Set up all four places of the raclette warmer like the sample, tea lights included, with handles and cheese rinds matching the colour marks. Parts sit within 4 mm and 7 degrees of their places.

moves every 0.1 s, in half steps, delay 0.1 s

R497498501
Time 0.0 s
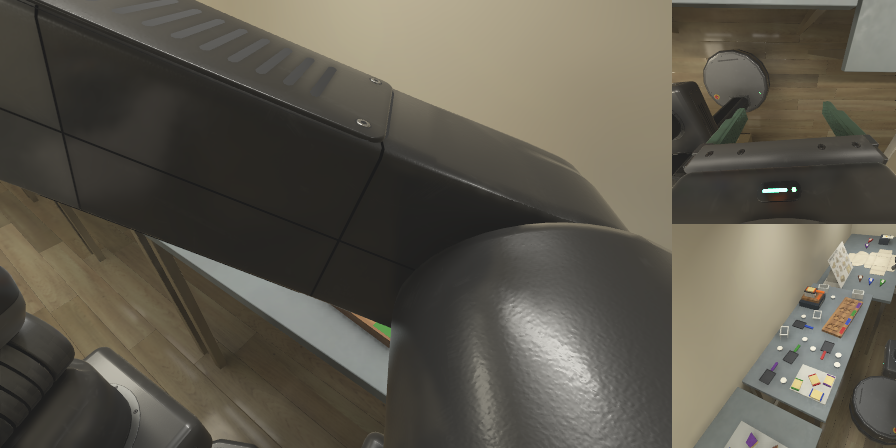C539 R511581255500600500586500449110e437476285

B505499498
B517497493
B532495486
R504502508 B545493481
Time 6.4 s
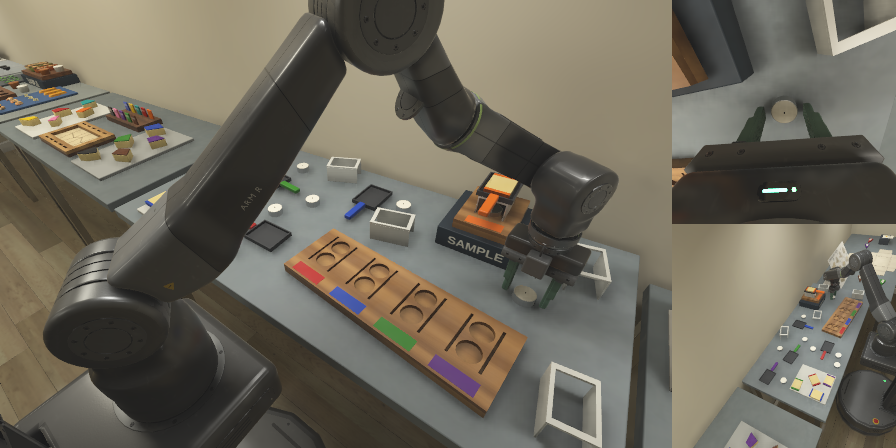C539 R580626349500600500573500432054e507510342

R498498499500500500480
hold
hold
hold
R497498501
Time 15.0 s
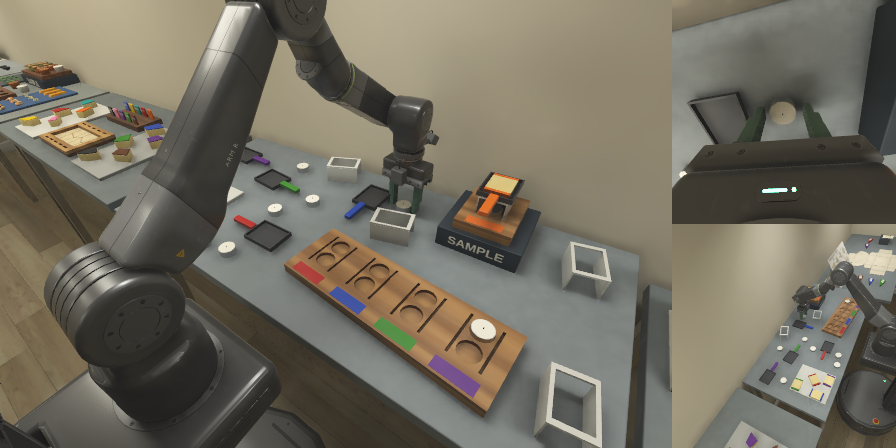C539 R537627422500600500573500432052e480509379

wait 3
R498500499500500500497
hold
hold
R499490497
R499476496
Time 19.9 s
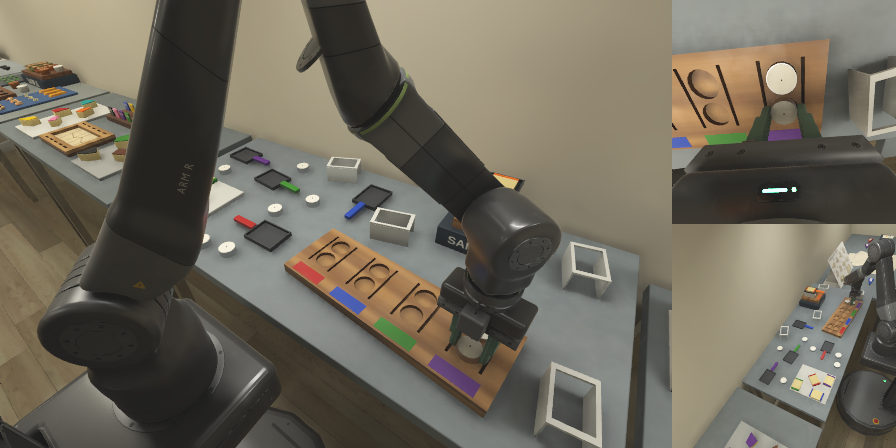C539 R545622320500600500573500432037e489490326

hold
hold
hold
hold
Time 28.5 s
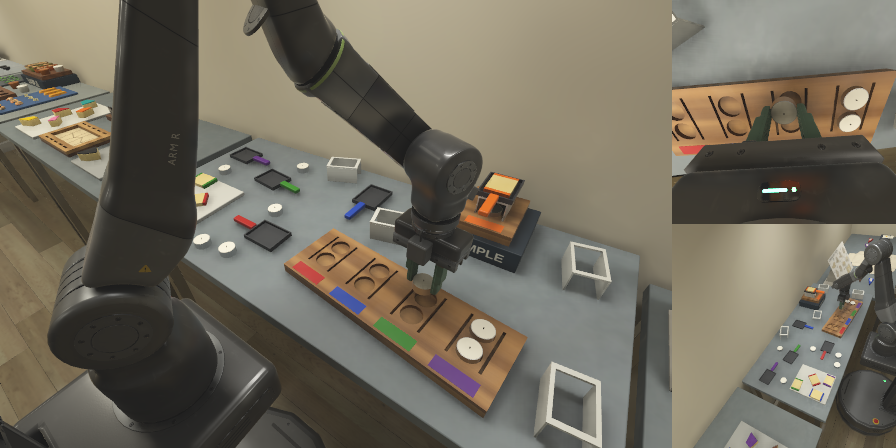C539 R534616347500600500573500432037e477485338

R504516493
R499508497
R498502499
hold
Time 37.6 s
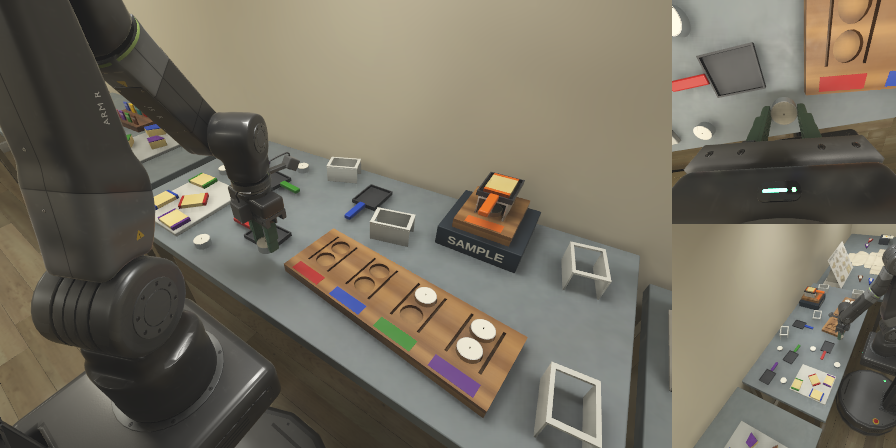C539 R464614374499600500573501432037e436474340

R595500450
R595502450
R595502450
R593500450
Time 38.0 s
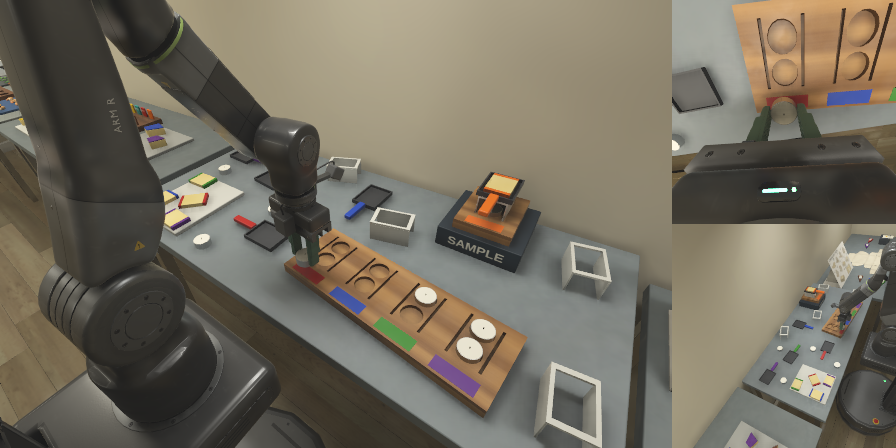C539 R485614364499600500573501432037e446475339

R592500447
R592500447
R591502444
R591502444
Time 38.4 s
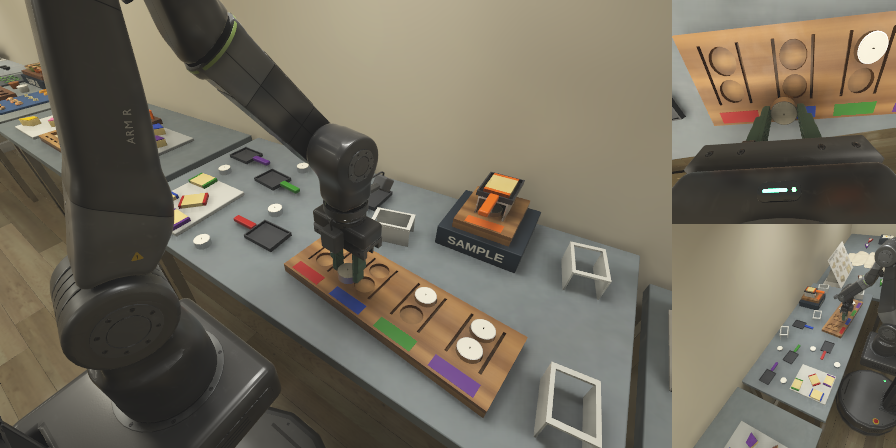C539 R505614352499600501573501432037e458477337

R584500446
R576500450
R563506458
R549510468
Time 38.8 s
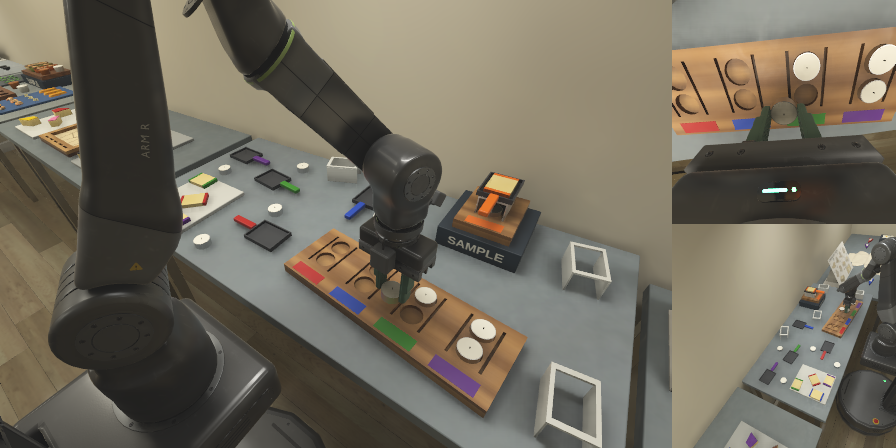C539 R522614341499600500573501432037e469480334

R532516479
R517522489
R506518496
R499510497
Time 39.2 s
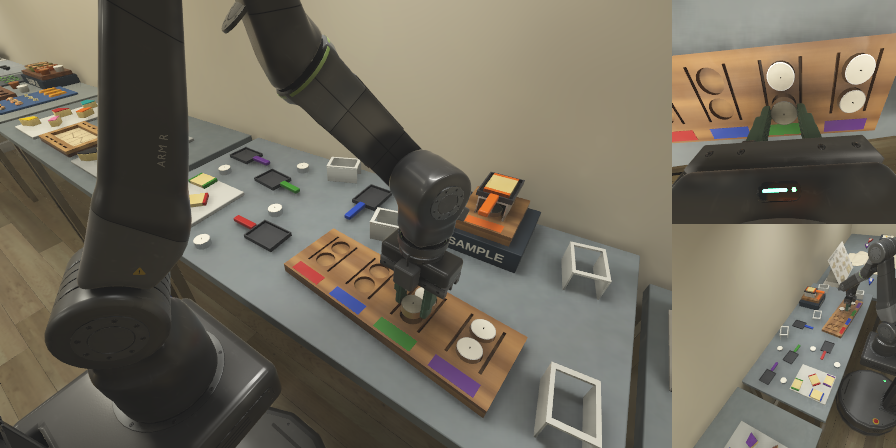C539 R527618338500600500573500432037e474483334

hold
hold
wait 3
R497498503
hold
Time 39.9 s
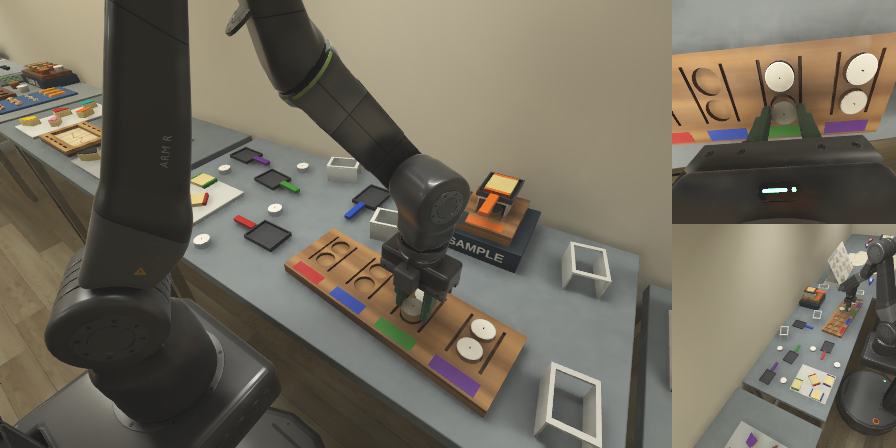C539 R527619338500600500573500432037e475483334

hold
hold
R498504499
R498508499
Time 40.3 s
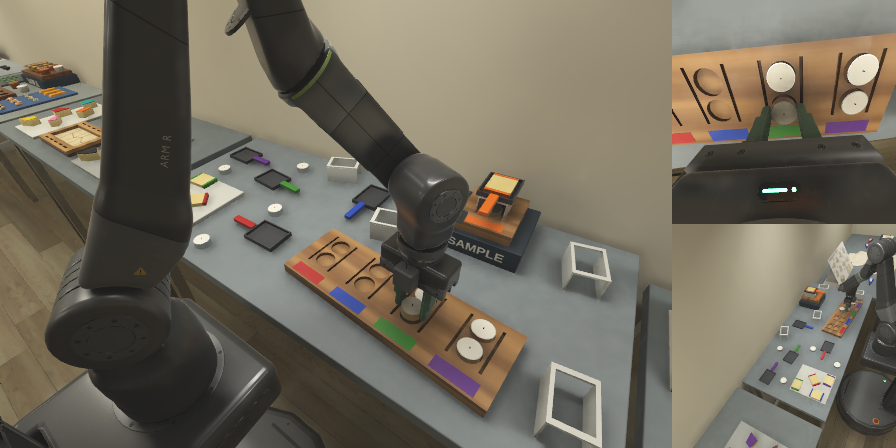C539 R526619338500600500573500432037e475483334

R498512499
R496516499
R496512499
R497504501501500498517
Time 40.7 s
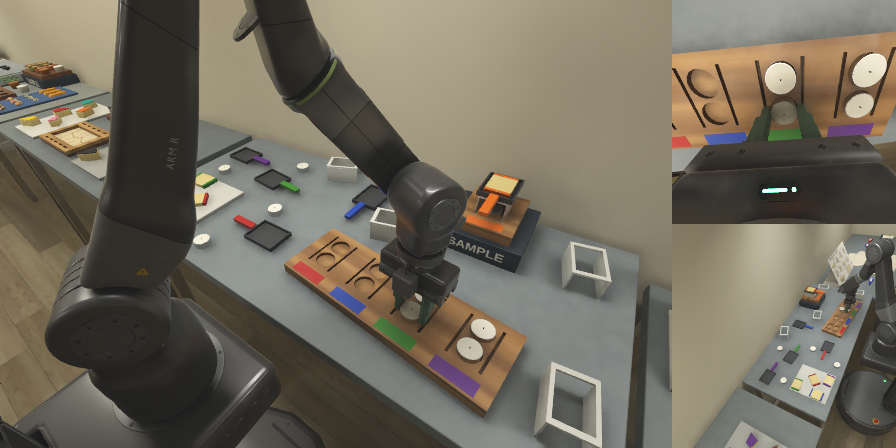C539 R526622338500600500573500432037e478485335

R497500501
hold
hold
hold
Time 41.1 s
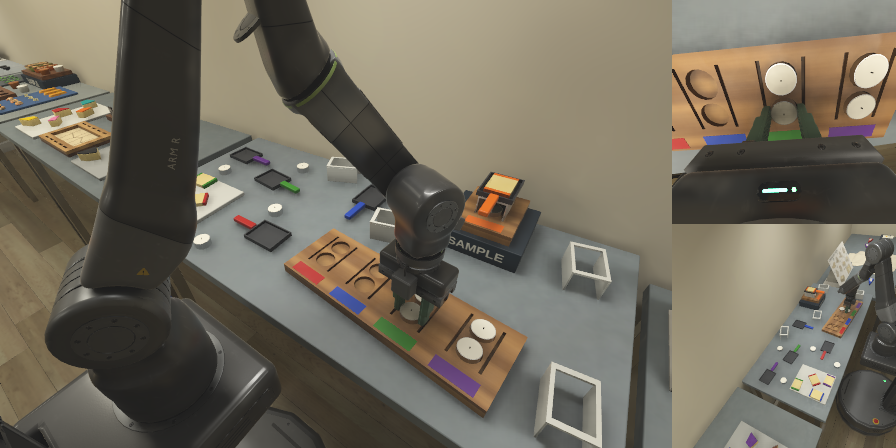C539 R526623338501600500573500432053e478485335

hold
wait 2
R498488499
R497478501
R488468511
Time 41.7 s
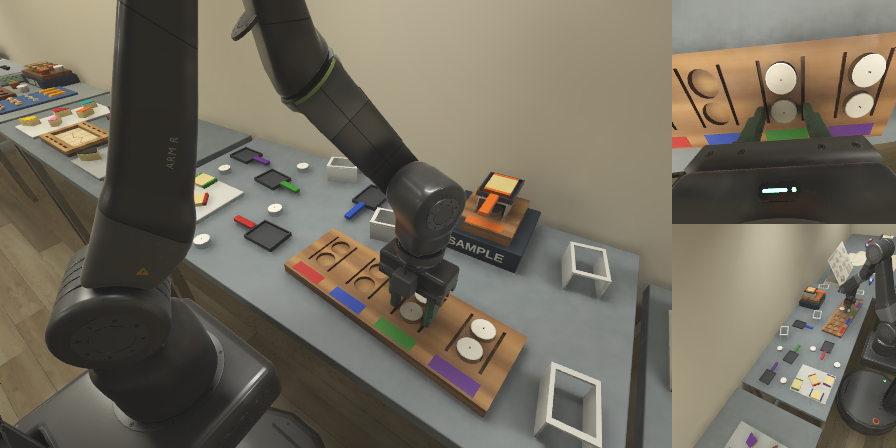C539 R526620338501600500573500432054e476484335

R479464524
R462472542
R448488558
R437496572
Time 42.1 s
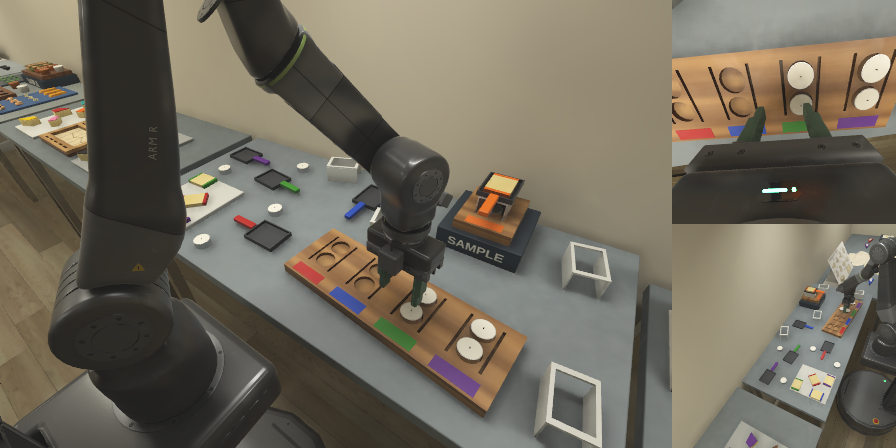C539 R519615347501600500573499432054e466480336

R433498579
R432500580
R432500580
R432498580
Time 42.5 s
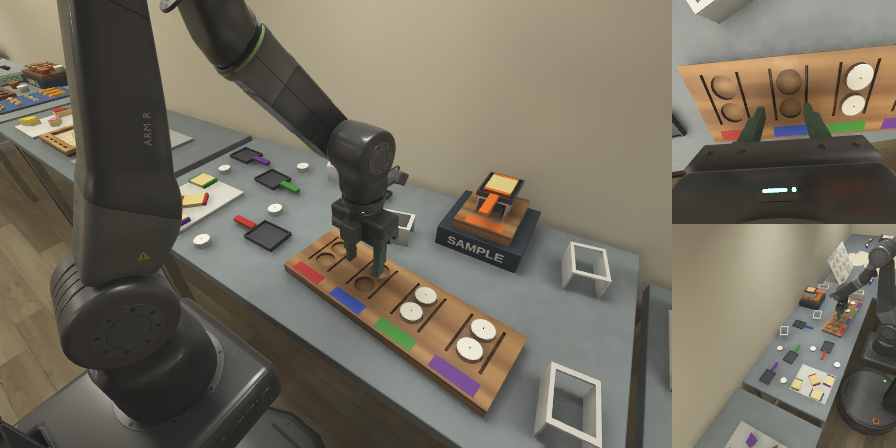C539 R504615365501600500573499432054e457479343

R430500580
R430500580
R432500580
R432500580
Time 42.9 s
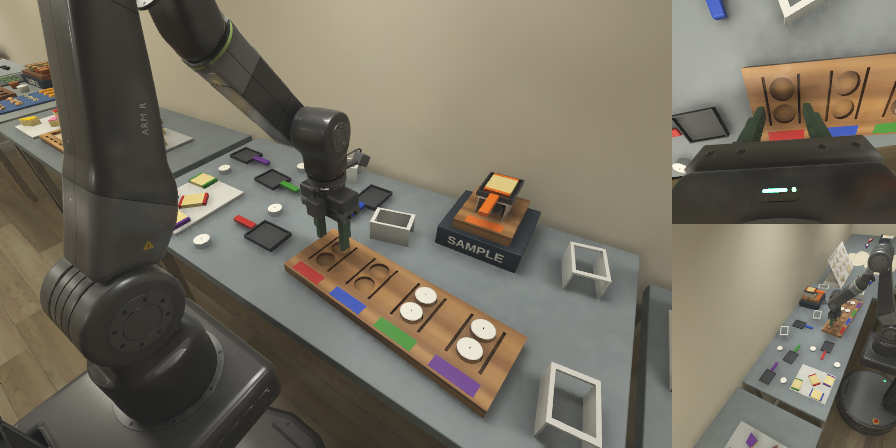C539 R491615380501600500573499432054e451479348

R432500582501500503500
R432498582
R432500580
R432500580
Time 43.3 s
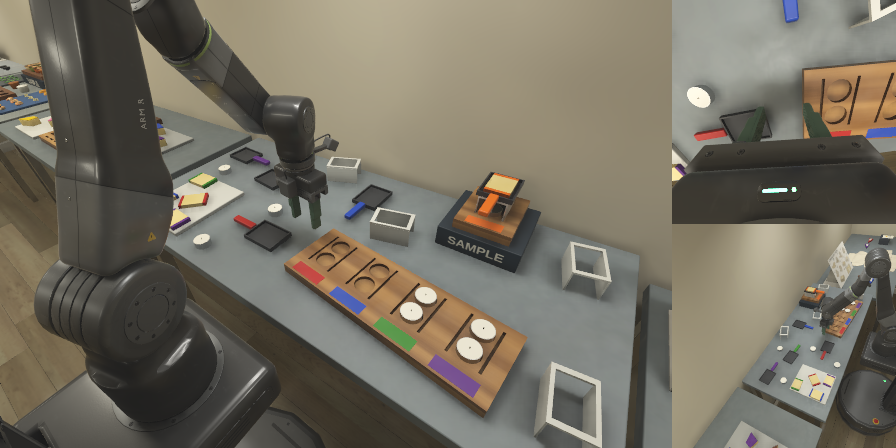C539 R474615401501600500573499432054e442481357

R434500581
R438500576
R443500569
R451504557
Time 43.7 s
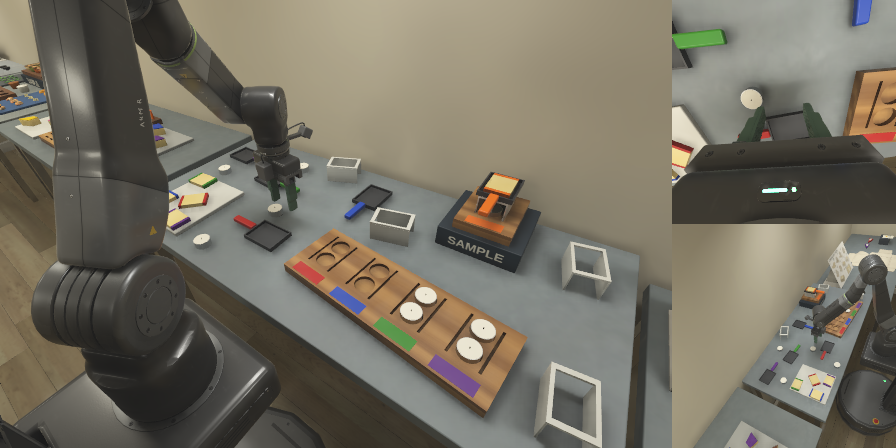C539 R460615418501600500573499432054e436484365

R462508542
R476516526
R488522515
R496518505
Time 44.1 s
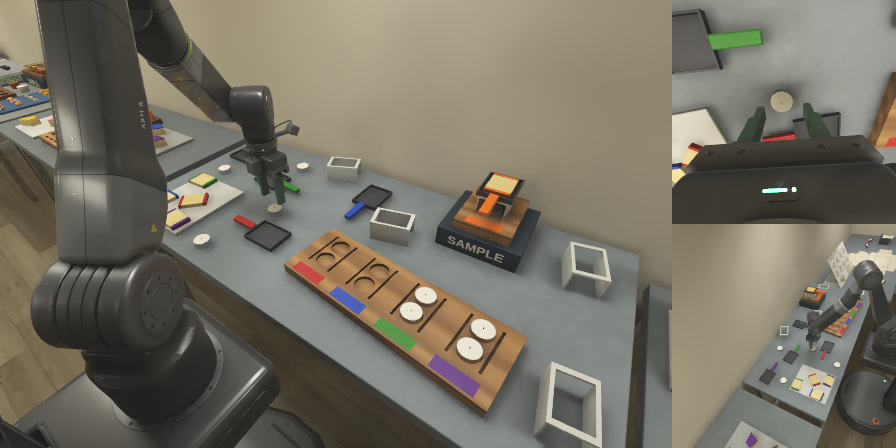C539 R454619425500600500573500432054e433487372

R498510499
hold
hold
R501498498
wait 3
R501498496
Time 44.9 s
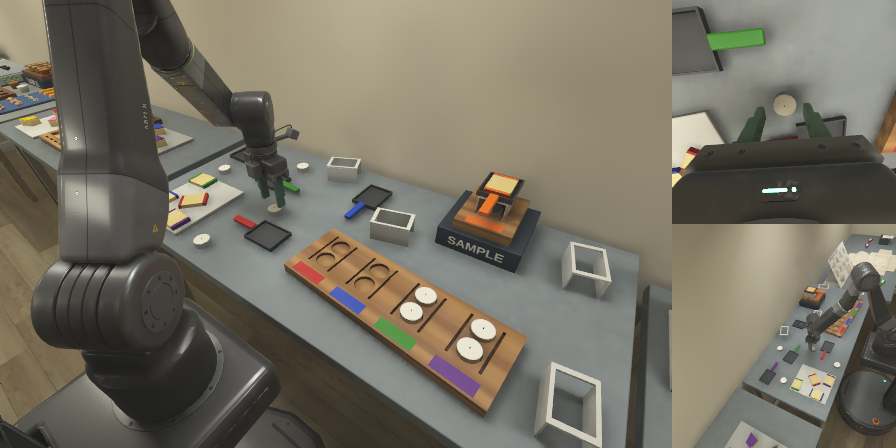C539 R454620425500600500573500432054e433488373

R502498494
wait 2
R501500498
hold
R501504498
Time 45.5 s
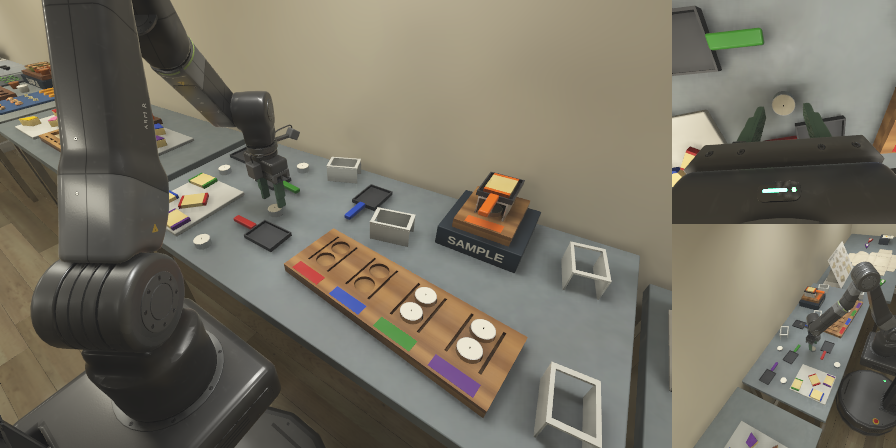C539 R454620425500600500573500432054e433488373

R501514498
R499522497
R499526497
R501522498
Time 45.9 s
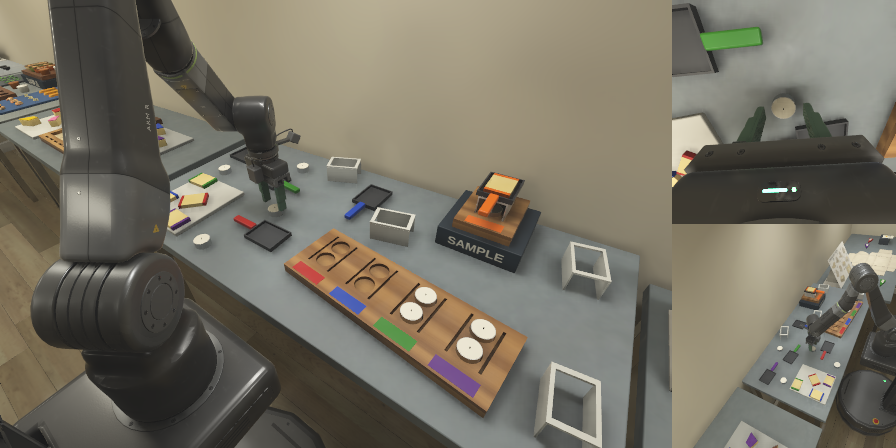C539 R454623425500600500573500432054e433489375

R501512498
R501504498
hold
hold
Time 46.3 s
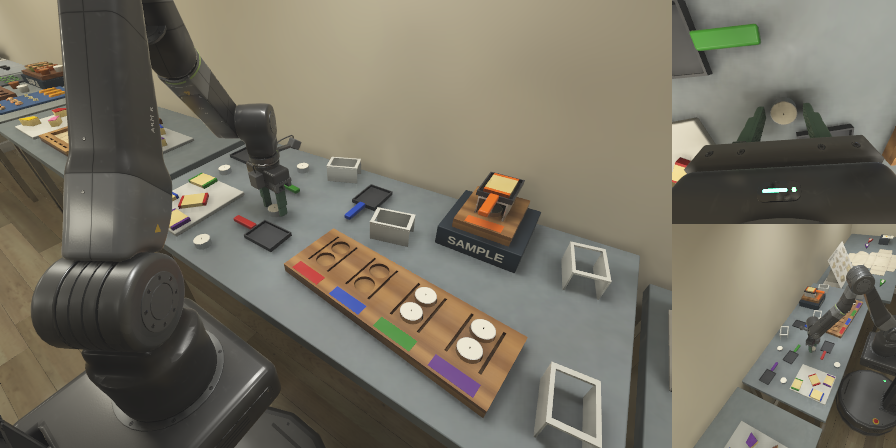C539 R454627425500600500573500432054e434491377

R499498497500500500480
hold
R501500498
hold
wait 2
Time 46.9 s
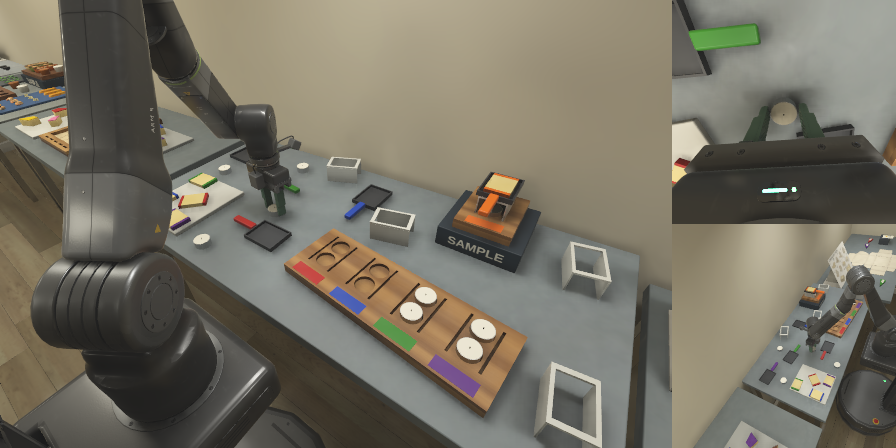C539 R454627425500600500573500432037e434491378

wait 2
R503488492
R508474488
R524454474
R540444459
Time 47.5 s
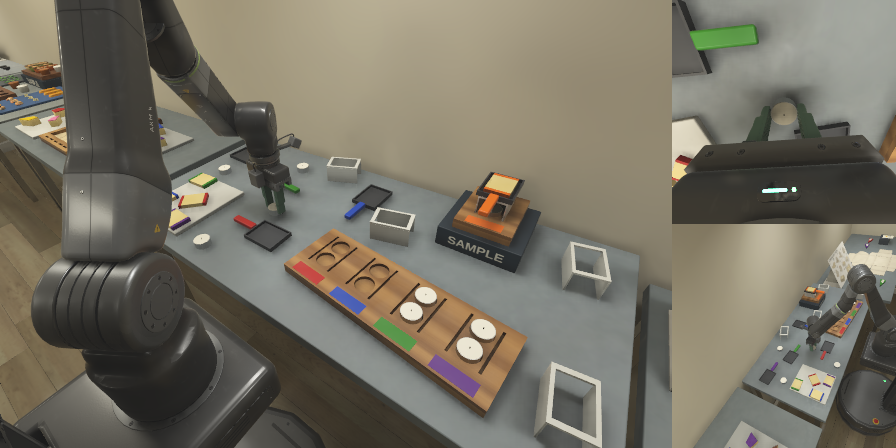C539 R455624424500600500573500432037e434489375

R558452442
R568470430
R574484426
R577494423
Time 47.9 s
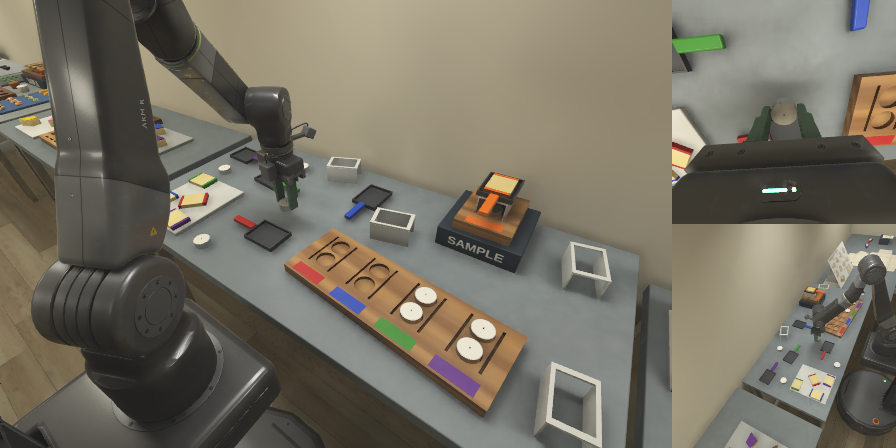C539 R469614410500600500573500432037e441482360

R578500421
R577500423
R577500423
R577500423
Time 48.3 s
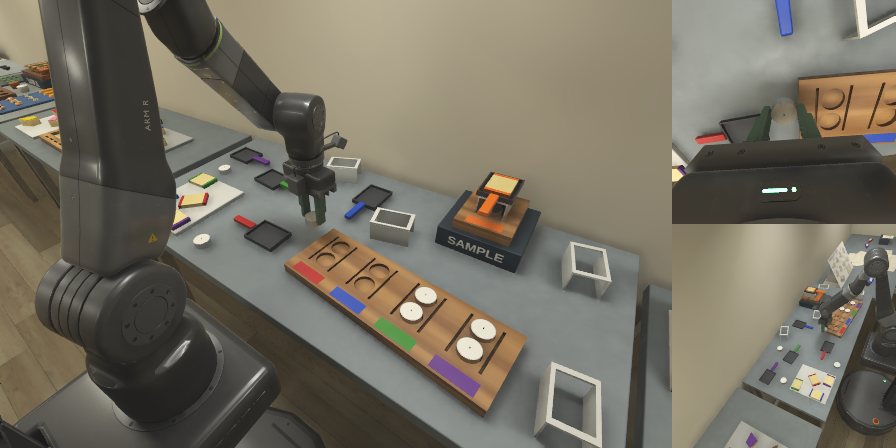C539 R486614393499600500573501432037e449480353

R577498423
R577498425
R573500428
R567500434
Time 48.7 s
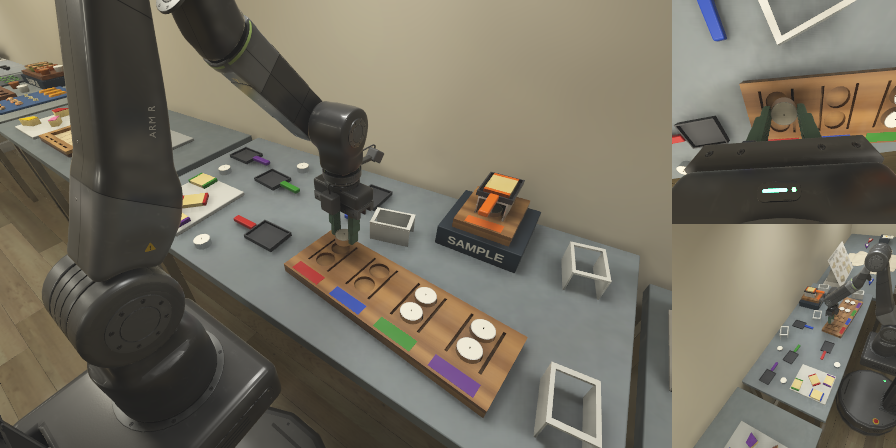C539 R501614378499600500573501432037e456480349

R554504447
R542508457
R526516473
R515522486
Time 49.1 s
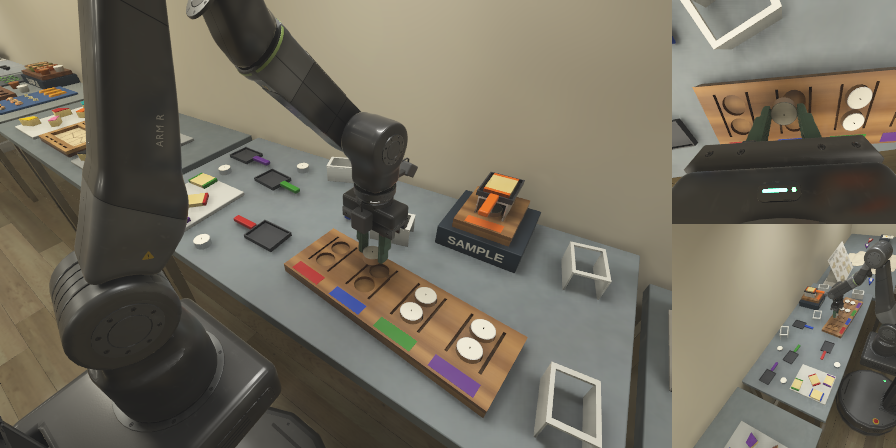C539 R514615365500600500573500432037e465482345

R506518494
R501508496
R498502499
hold
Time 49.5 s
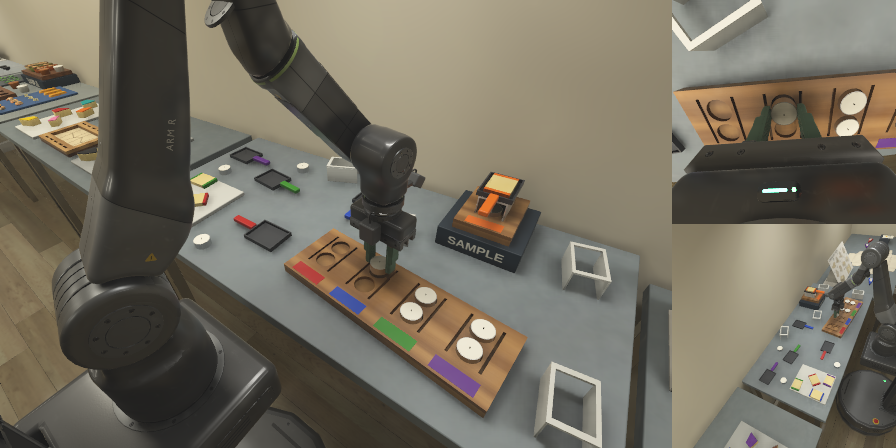C539 R516619364500600500573500432037e467483346

hold
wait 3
R497498501
hold
hold
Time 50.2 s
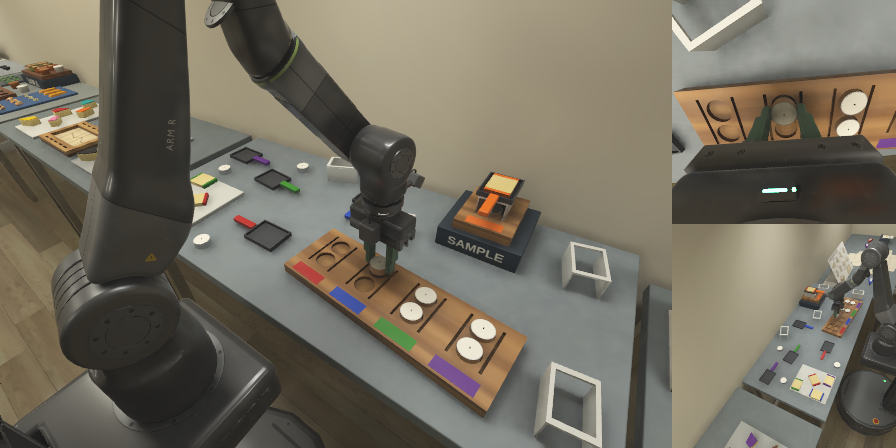C539 R515619365500600500573500432037e467483346

hold
R498504499
R498510499
R498514499
R499514497
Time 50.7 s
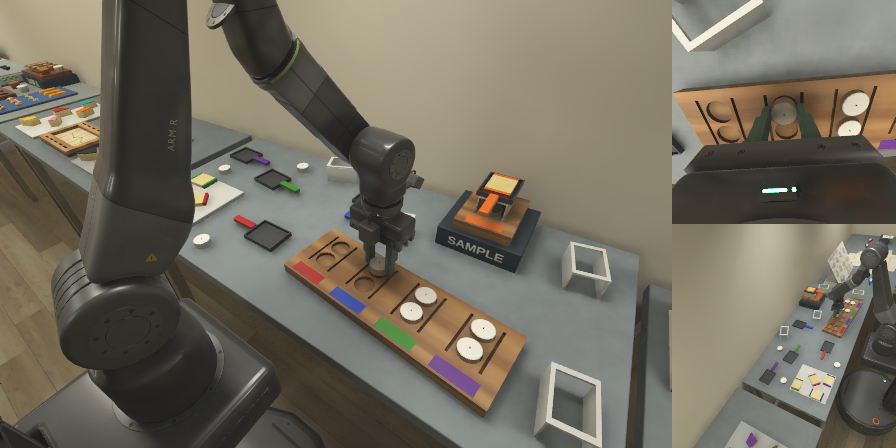C539 R515620365500600500573500432037e469484348

R499512497
R498506499500500500517
hold
hold
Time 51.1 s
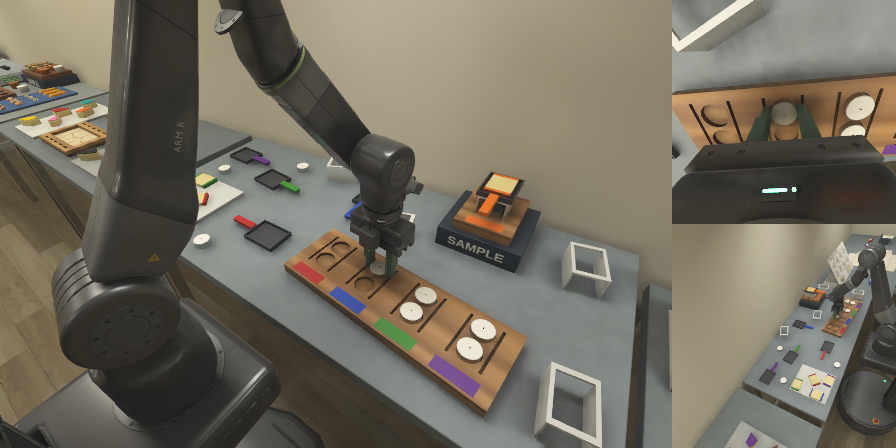C539 R515623365500600500573500432037e470485349

hold
hold
hold
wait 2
R498488499
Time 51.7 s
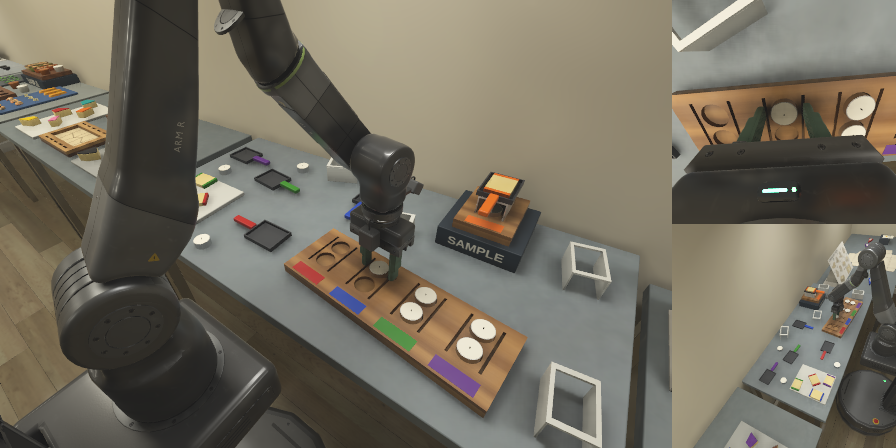C539 R515623365500600500573500432054e470485349

R494476500
R484466503
R468462508
R444472517
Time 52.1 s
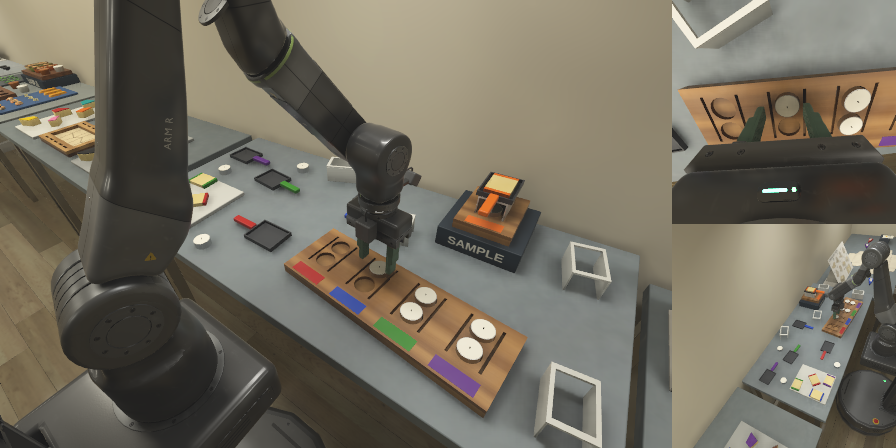C539 R512616366500600500573500432054e463481345

R422486524
R406494529
R396498532
R394500531
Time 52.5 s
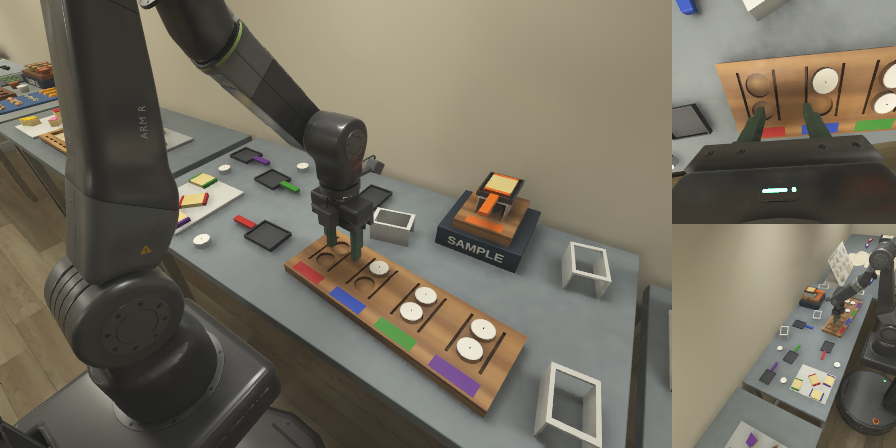C539 R495614371500600500573499432054e454478344

R396500532
R395500534
R393500533
R394500531
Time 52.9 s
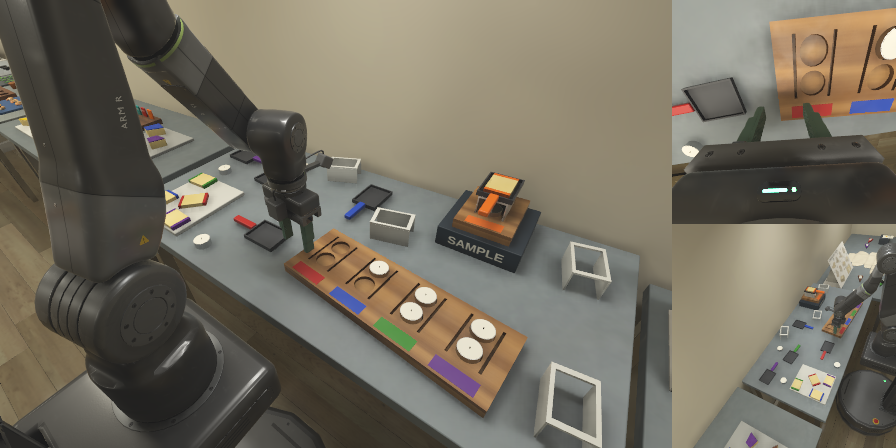C539 R472614378501600499573499432054e442476344

R395500534
R395500534
R393500533
R393500533
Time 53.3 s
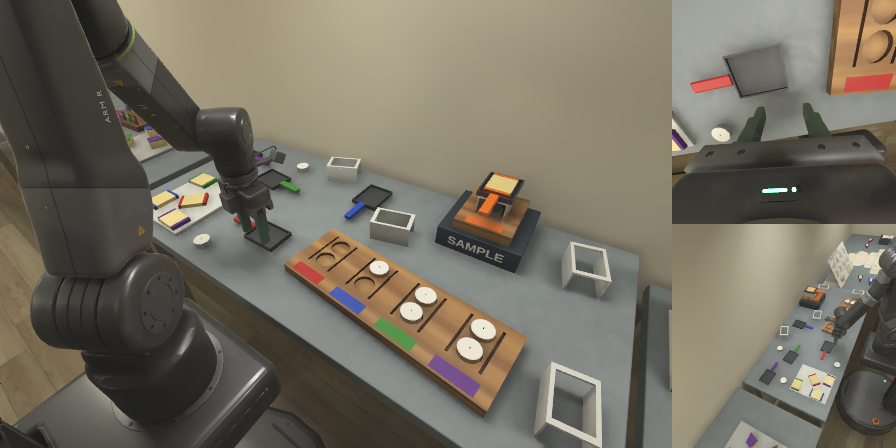C539 R448614386501600500573499432054e431475344

R395500534
R402500532
R409500530
R426504525
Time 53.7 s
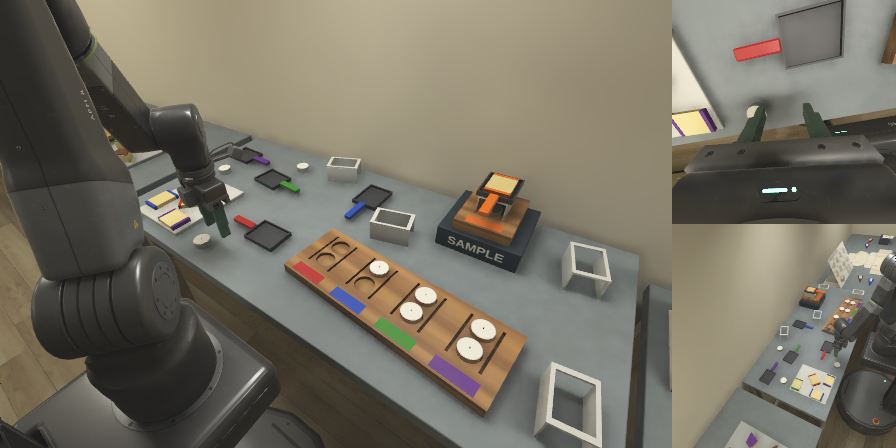C539 R424614393501600500573499432054e420476347

R443512519
R462520512
R478526507
R492520504
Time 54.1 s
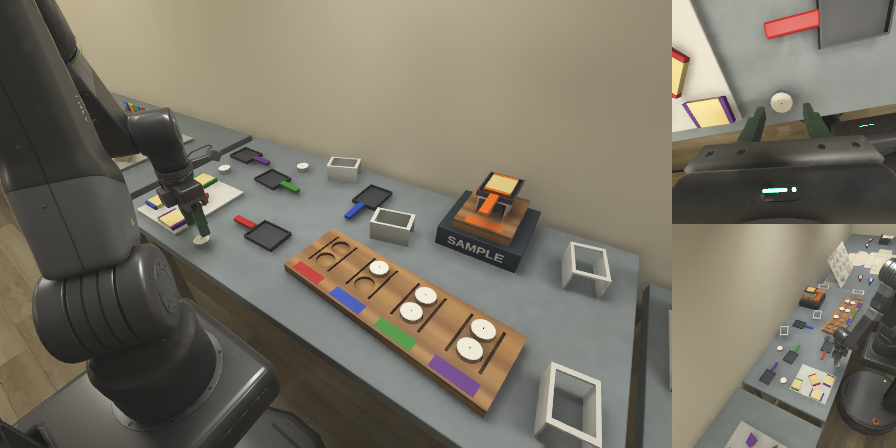C539 R414619396500600500573499432054e414479352

R500510500
hold
R501500498
hold
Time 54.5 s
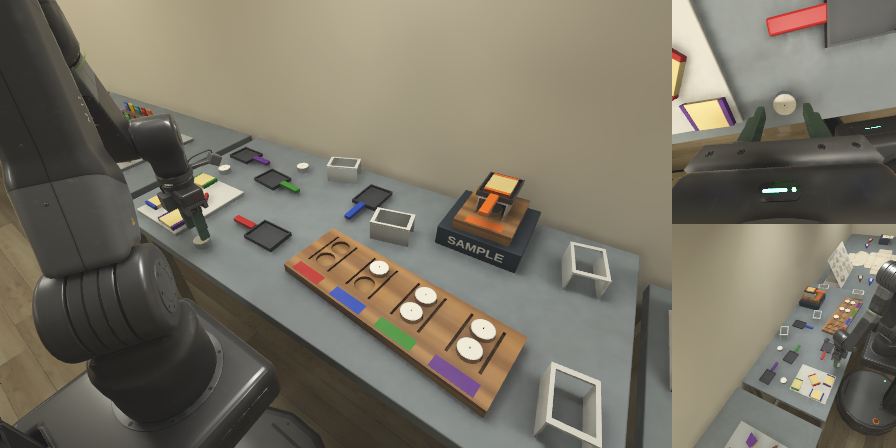C539 R414620397500600500573500432054e413479354

hold
hold
hold
R503500499
R505500498
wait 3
R501510498
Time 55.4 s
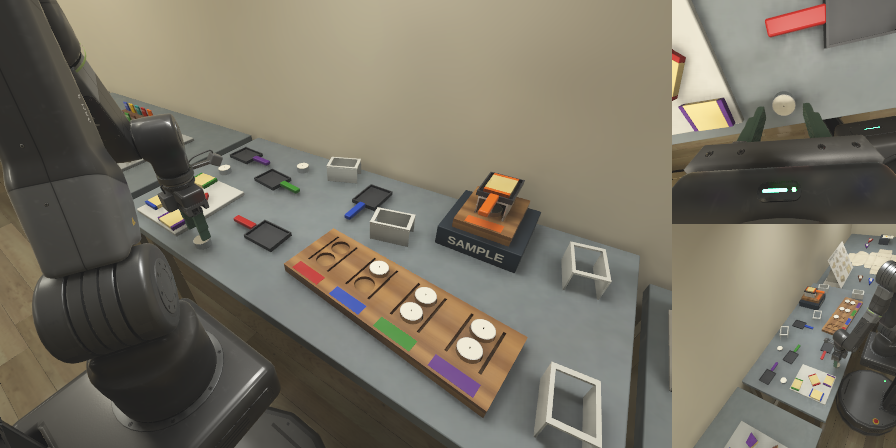C539 R414620397500600500573500432054e414479354

R501520498
R503526499
R503526499
R501518498
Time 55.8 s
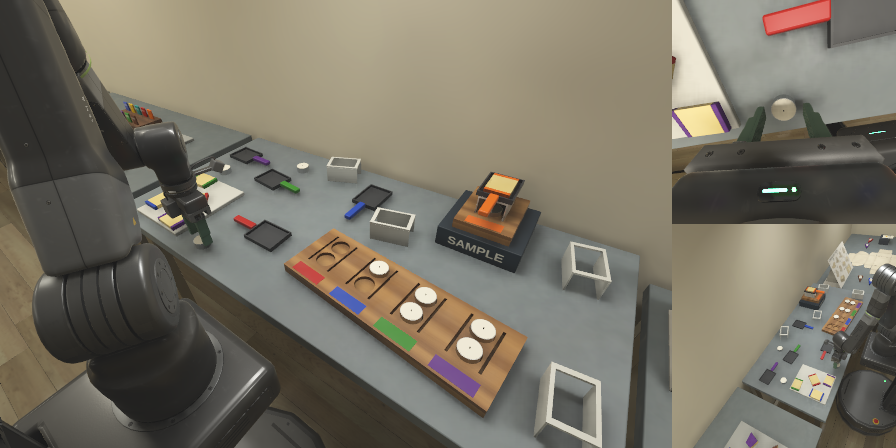C539 R415626396500600500573500432054e411482360

R501508498
hold
hold
R500498500500500500481
R500500500
